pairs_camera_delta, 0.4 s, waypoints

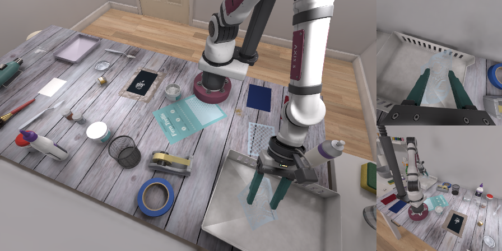R 188 192 426, -14 90 41, -98 -18 8, 48. Camera 584, 2 -52 -85

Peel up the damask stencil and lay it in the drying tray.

position x=+40 y=+40 z=+40 rotation rx=-0.4 ry=-0.4 rz=-1.8 grip=-1
